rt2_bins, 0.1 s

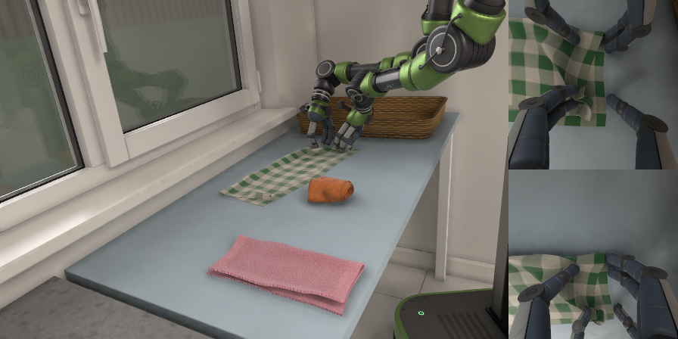R 414 -393 797, 0 0 -100, -68 -73 -1, 39, tips 0 -29 145, 12 28 146, -12 28 146. L 339 -337 799, 38 -23 -89, -67 -73 -10, 39, tips 0 27 145, 12 -28 147, -12 -29 146. Base. Camera 555 957 1231, 7 -93 -35, -99 -3 -12

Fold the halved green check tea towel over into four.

0 128 128 128 128 128 128 190 128 130 128 128 126 128 128 126 128 129 128 128 128 128 128 189 128 126 128 128 130 128 128 130 128 128 128 128
